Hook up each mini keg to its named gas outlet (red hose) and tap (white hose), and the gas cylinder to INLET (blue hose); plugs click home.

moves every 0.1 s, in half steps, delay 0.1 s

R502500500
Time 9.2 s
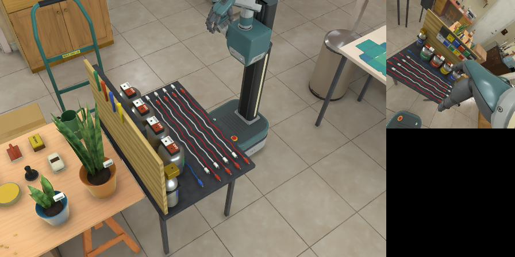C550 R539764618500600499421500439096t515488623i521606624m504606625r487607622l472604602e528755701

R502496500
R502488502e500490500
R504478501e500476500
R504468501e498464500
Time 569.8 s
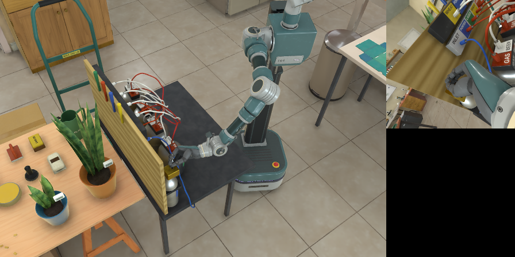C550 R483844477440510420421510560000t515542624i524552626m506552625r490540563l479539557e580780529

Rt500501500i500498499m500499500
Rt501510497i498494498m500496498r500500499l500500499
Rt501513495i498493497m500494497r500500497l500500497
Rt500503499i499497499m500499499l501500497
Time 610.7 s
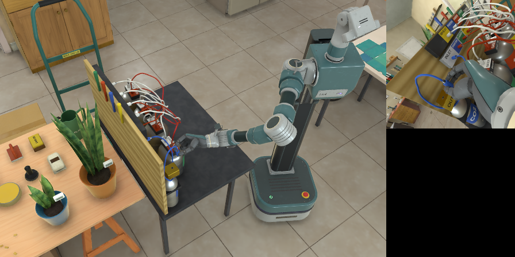C550 R490840491433512427427503568011t515533624i524559625m506560625r490543556l478542551e589780476

R485496452502500500500
R481496440
R482498446e521524495
R482504460500500502500e523536494
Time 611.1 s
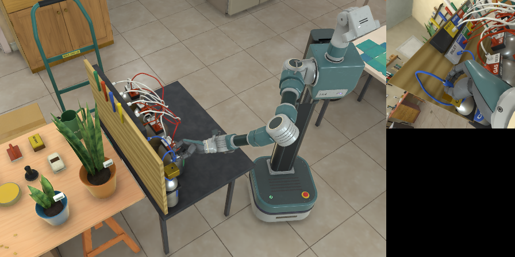C550 R486840481433513427427503568011t515533624i524560625m506560625r490543556l478542551e591780475

R488506472e514532498
R492504489500500500500e500522502
Re500506500
hold
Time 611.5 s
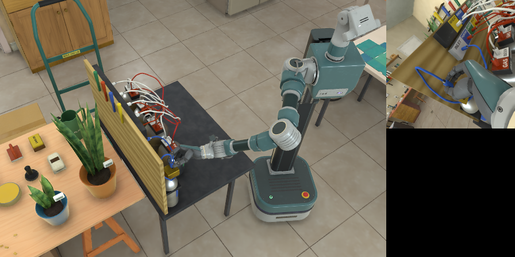C550 R483841476433512427426502568011t515533624i524559625m506560625r490543556l478542551e594786475

R502498502
hold
hold
hold
hold
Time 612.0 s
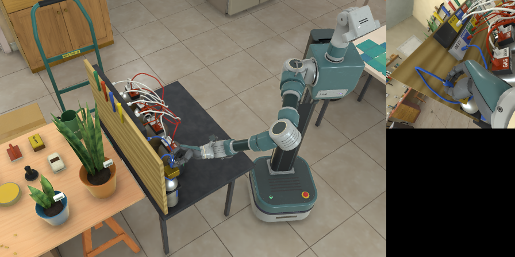C550 R484841476433513427427502568011t515533624i524559625m506560625r490543556l478542551e594786474

hold
hold
hold
hold
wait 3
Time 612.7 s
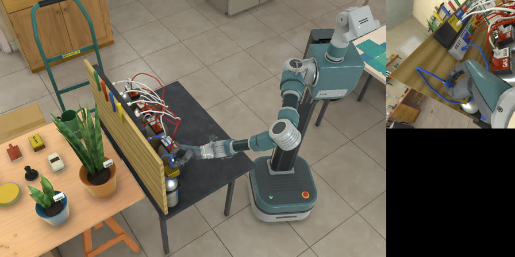C550 R484841476433513427427502568011t515533624i524559625m506560625r490543556l478542551e594786474

hold
hold
hold
hold
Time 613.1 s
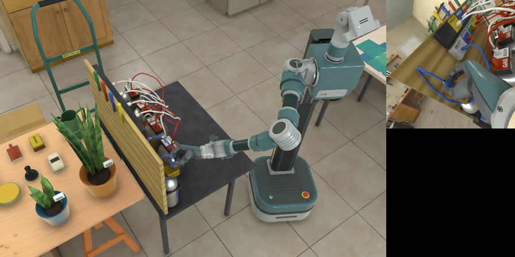C550 R483841476433513427427502568011t515533624i524559625m506560625r490543556l478542551e594786474

hold
hold
R501500504
R501502504
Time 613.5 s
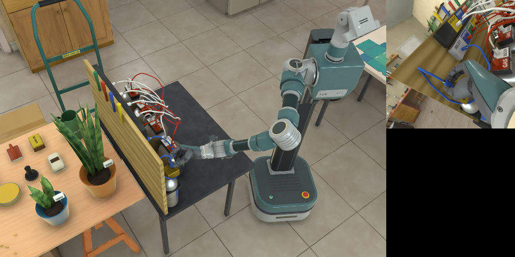C550 R483841476433513427427502568011t515533624i524559625m506560625r490543556l478542551e594786474

R501504504
R502504502
R502506502
R502508502e506522501
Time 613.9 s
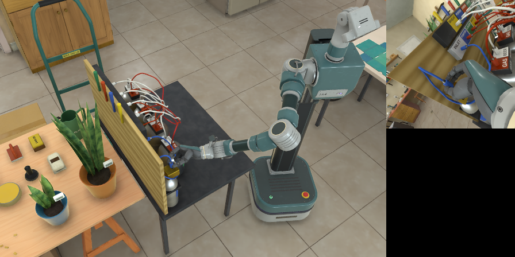C550 R483842476433512427427502568011t515533624i524560625m506560625r490543556l478542551e594787475

hold
hold
hold
hold
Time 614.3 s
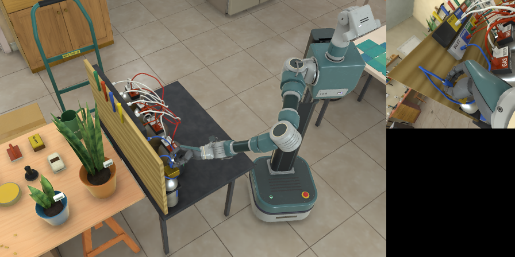C550 R483842476433512427427502568011t517534624i524560625m506560625r490543556l478542551e595789475

Rt499520492i497489496
hold
hold
R502498502
R502492502
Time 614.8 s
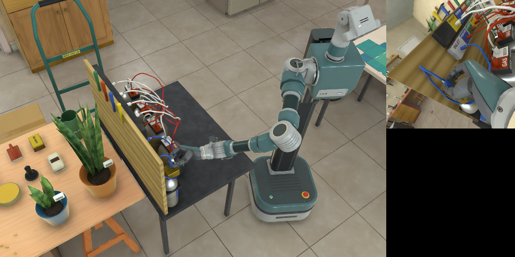C550 R483842476433512427427502568011t517534624i523560625m506560625r490543556l478542551e595789475

R505490503
R507492505
R507498503
R504504501t499520493i499490497
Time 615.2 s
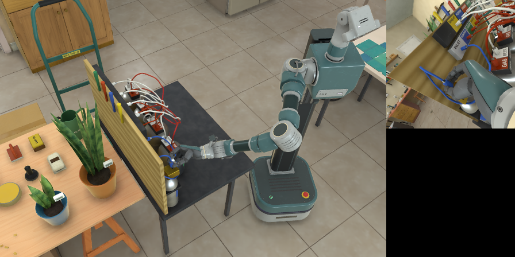C550 R484841476433513427427502568011t516534624i523560625m506560625r490543556l478542551e596788474

R502506502
R500506502
R500504502
hold
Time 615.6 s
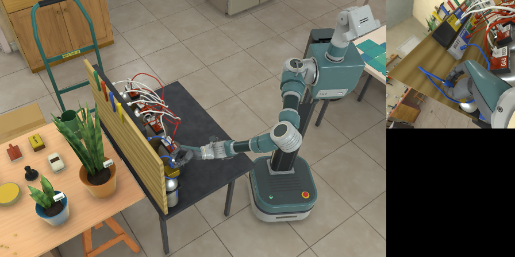C550 R484843476433512427427502568011t515533624i523559625m506560625r490543556l478542551e596789474

hold
hold
R503500504
hold
hold
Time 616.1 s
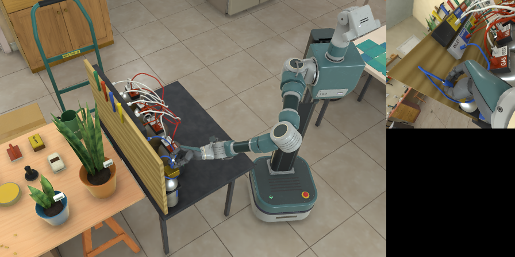C550 R484843476433512427427502568011t515533624i523559625m506560625r490543556l478542551e596789474

hold
R500502502t500529487i498486495m500487494
R500504502t500531486i498485494m499485493
R503508504500500502500t501532485i498484494
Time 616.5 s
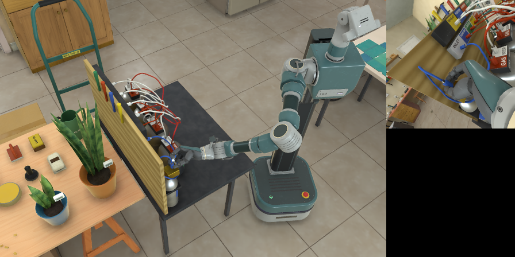C550 R484843476433512427427502568011t515534624i523559625m507560625r490543556l478542551e596790475

R503512504503500504500m499485493e509530503
R502512502507500505500m500484493e517544504
R502516500509500507500t500532485i497484493e521550505
R502518500507500509500
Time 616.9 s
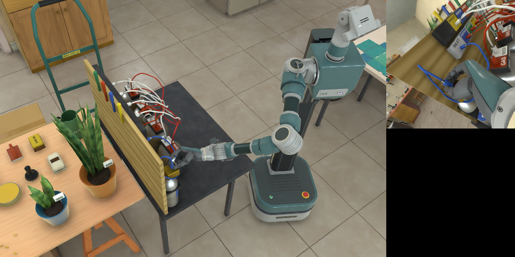C550 R484845476432512427426497568010t517534624i523560625m507560625r490543556l478542551e599797475

R502518500507500507500
R500514502
R498514502504500499500
R498514502504500499500
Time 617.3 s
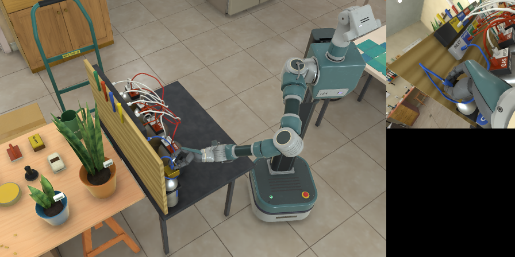C550 R484846476432511427427492567010t517534624i523560625m508559625r490543556l478542551e600801476

R498514502t502532485m498484491
R498516500502502500500
R500514500
R502504500497500492500
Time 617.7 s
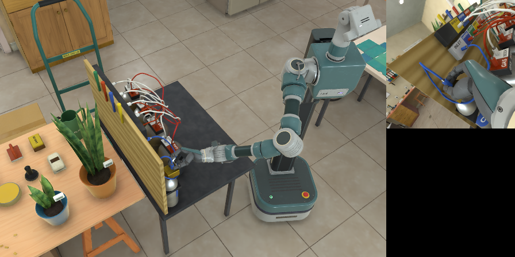C550 R484846477431511428427490568010t520534624i523560625m509559625r490543556l478542551e600802476

R500496502492500487500
R500496502492500489500
hold
hold
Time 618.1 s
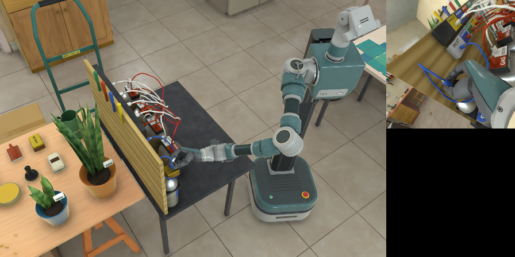C550 R484846477432512427427497568010t518534624i522560625m509559625r490543556l478542551e599798475

hold
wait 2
R502492502
R502488502
hold
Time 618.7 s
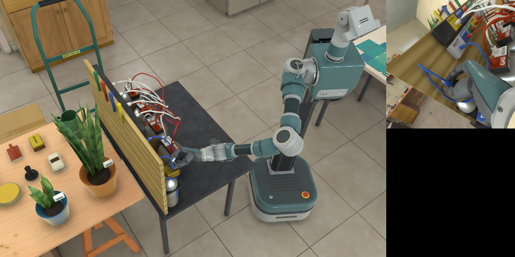C550 R484846476432513427427498568010t517534624i522560625m508559625r490543556l478542551e599798475

R500490502t503532485
hold
hold
hold
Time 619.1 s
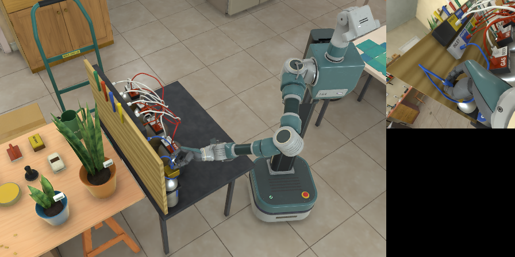C550 R484845476432512427427498568010t517534624i522560625m508559625r490543556l478542551e600797475

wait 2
Rt502517494i500492497m498491496
Rt500501500i500499500m500499500
R502496502t500499500i500501500m500501500
Rt500499500i499502500m501502500
Rt501499500i500502500m500502500
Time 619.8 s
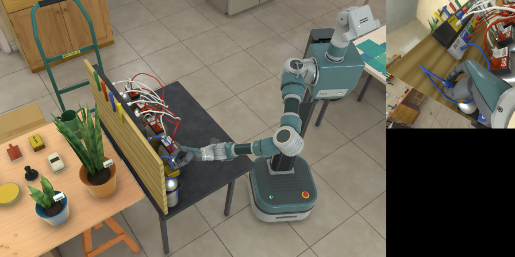C550 R484844476432512427427498568015t517531624i522561625m508561625r490543556l478542551e600797475

Rt501498500i500503500m500503500
Rt501497500i500504500m500503500
Rt500498500i500502500m500503500r500499501l500499501
Rt499499500m499502500r500499502l500500503
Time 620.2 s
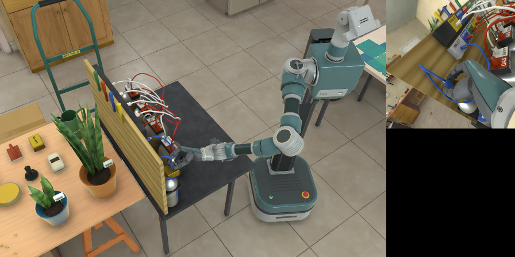C550 R484844476432512427427498568021t517529624i522565625m508564625r490543556l478542551e600797475

Rt498500500i501500500r500498506l500499504
Rm499500500r500499504l501498506
Rm499500500r500499506
Rt499500500r500499505l500500502
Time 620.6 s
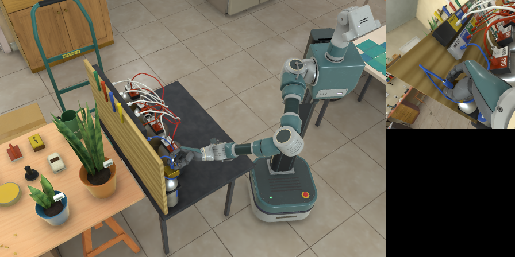C550 R484844476432512427427498568022t516529624i523565625m507566625r490541561l478540557e600797475

Rr500499503l500500502
Rr500500502
Rl501499502
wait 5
R503496504496500499500t500505500i500496500m500495500
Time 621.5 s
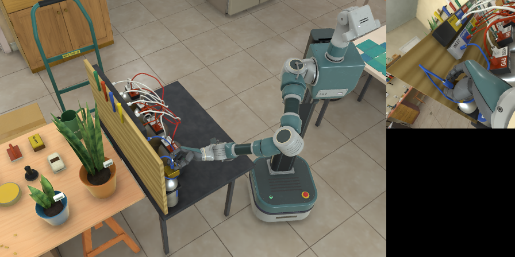C550 R484844476432512427427498568022t515528624i523565625m507566625r490540566l479539560e600797475

R503492504490500498500
Rt500505500i500495500m500494500
R501496504t500500499i500495500m500494500
Ri500497500m500499500
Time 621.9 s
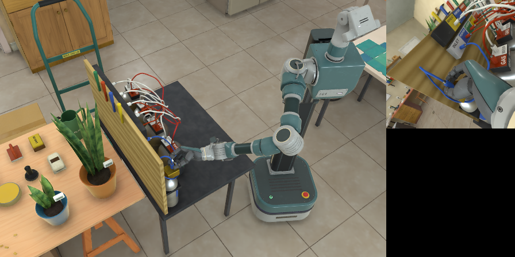C550 R484844477433510427427502568014t515531625i523560626m507560626r490540566l479539560e599795475

Rt501512496i500496498m499495497r500500499l500500499
Rt503524492i499493497m499491495r500500497l500500497
Rt504531488i498489495m499487493
Rr500500497l501500497
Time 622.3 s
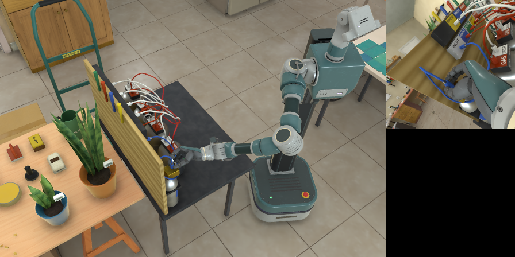C550 R484844477433510427427502568011t515533624i524559625m506560625r490540564l479539557e599796475

Rt503528489i498488495r500500497
R503494504t503527489r500500497l501501498
R503490504r500500497l500500498
R503486504
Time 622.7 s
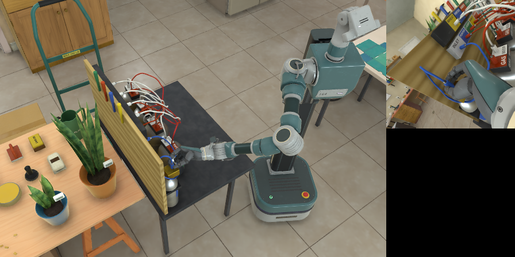C550 R484843477433510427427502568011t514534624i524559625m506560625r490540560l479540555e599795475

R503482504r500501497l500500498
R503484504e494486499
R502486502
R500488502r499501498l500501498
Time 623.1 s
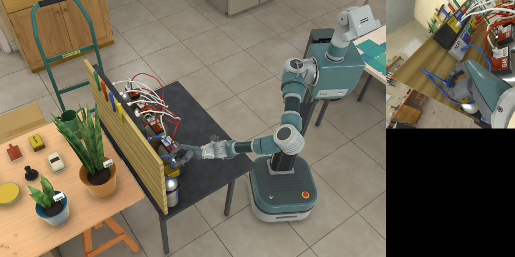C550 R484840477433510427427502568011t515534624i524559625m506560625r490541558l479540553e599792474

R500488502
R502492502
Rr500502499l500501499
R502498502
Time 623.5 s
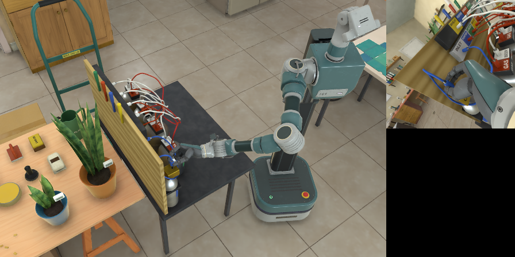C550 R484839477433510427427502568011t515534624i524559625m506560625r490543556l478542551e599791474

hold
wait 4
R502504502
R504508501
R504510501
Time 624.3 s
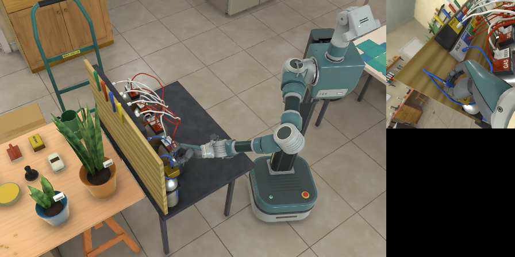C550 R484840477433510427427502568011t515534624i524559625m506560625r490543555l478542550e599792474

R502508502
R502508502
R503506504
hold
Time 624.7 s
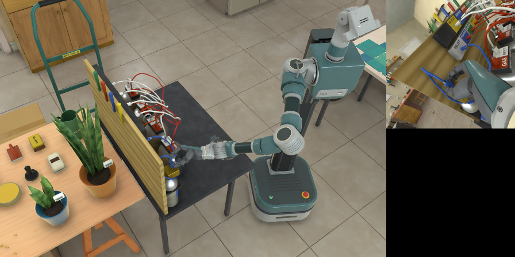C550 R484842476433510427427502568011t515534624i524559625m506560625r490543555l478542550e599794474

hold
R500500502
hold
R502500502t504530487i497486494m499485492
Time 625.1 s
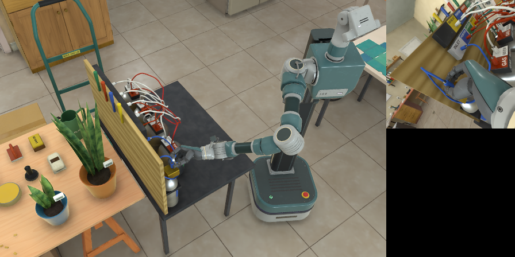C550 R484842476433510427427502568011t515534624i524559625m506560625r490543555l478542550e599794474

R503504504t504531486i497485494m499484492
R502510502t504532486
R502514502502500502500
R504514501503500506500
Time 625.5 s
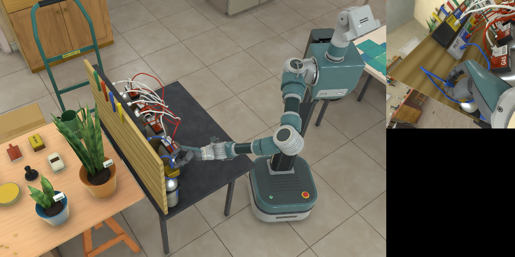C550 R484843477432510427427501568011t516534624i523560625m506560625r490543555l478542550e599796475

R504516499507500507500e499526506
R504518499507500507500
R502514502507500505500
R502512502505500503500t501531486i497483493
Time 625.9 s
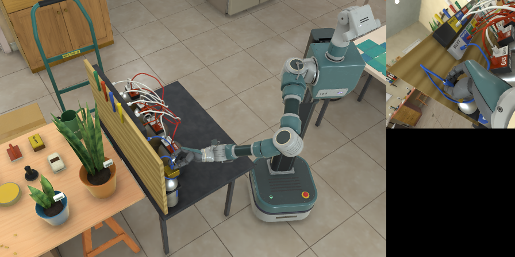C550 R484845477432508427427495568010t517535624i524561625m507560625r490543555l478542550e600800476

R500512502504500501500
hold
hold
R502510500t498530486
R502502502495500493500
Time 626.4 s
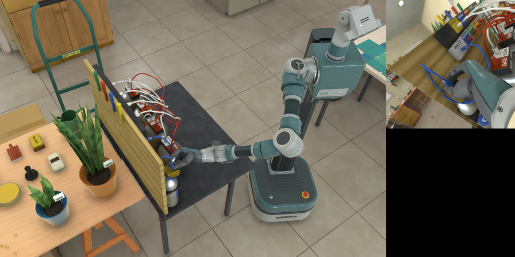C550 R484845477432509427427492568010t519535624i523561625m507560625r490543555l478542550e600802476

R502494502490500487500
R502494502492500489500
hold
hold
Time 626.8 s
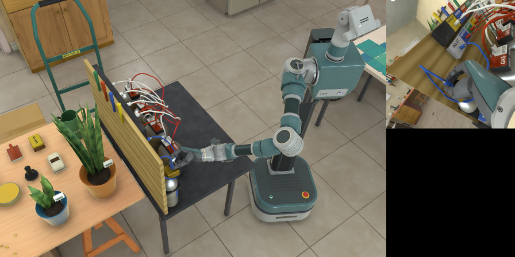C550 R484845476432510427426499568010t516535624i523560625m506560625r490543555l478542550e600798475

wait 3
Rt499530486
hold
R502496502
hold
hold
R502494502
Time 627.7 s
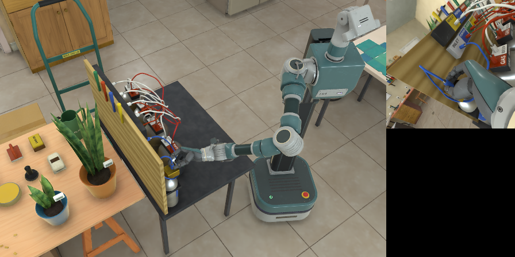C550 R484845476432510427426500568010t515535624i523560625m506560625r490543555l478542550e600797475

R502492502
hold
hold
hold
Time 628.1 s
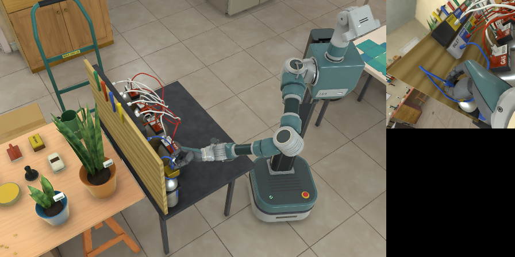C550 R484844476433510427426500568010t513534624i523560625m506560625r490543555l478542550e600797475

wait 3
R502500502t500516494i499492497m500491496
R502502502t501500500i500499500m500499500
Rt500499500i500501500m500501500
R502500502t500499500i500502500m500501500
R503500504t500499500i500502500m500502500
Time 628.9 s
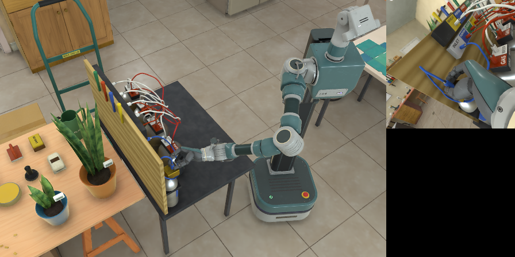C550 R484844476432509427426500568015t514532624i523561625m507562626r490543555l478542550e600797475

R507498507t500498500i500502500m500502500
R519494521t500493500i500506500m499506499r500498504l500499503
R534490537t501495500i501504500m500504499e512492496
R548494551r500498507l501498506e516498498
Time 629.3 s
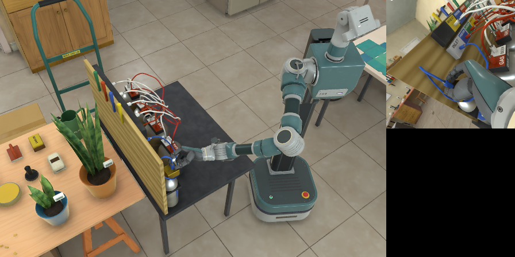C550 R487844479433510427426500568023t514528624i523566625m506566625r490542558l478541552e602797474

R555506558r500500504l501499503e520508499
R553528559r500500504e517528504
R551550555l500500502e514548510
R544566550r500500502e510558515
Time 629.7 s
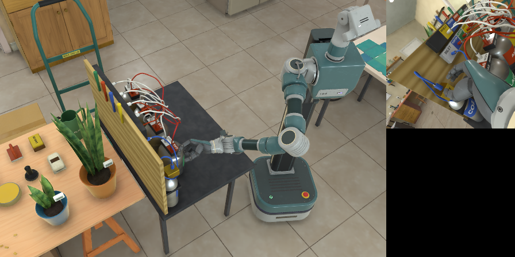C550 R497847490433510427426500568026t515526624i524567625m507567625r490541563l479540556e606801475

R539570543r500500502e507562519
R524548525l500500502
Rr500499501
Rl501500501
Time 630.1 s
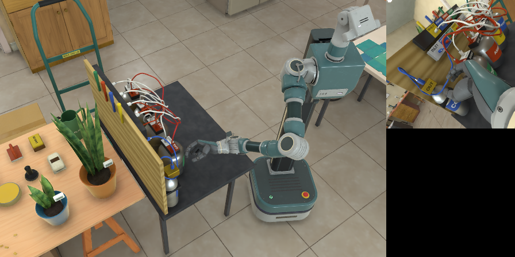C550 R504859497432510427426499568026t515526624i524567625m507567625r490541565l478539559e608810478

hold
R505498507t500497500i500504500m500503500
R530494538t500491500i500509500m500509500
R556492572t500486500i500514500m500514500e519520507
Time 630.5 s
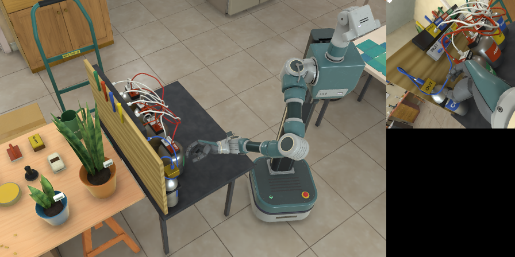C550 R506859500432510427427500568033t515523624i524571625m507571625r490540566l479539559e609810478

R570490590t500486500i500513500m500514500e522528511
R568490591e521534515
R557492593e519548521
R542492593e525568535
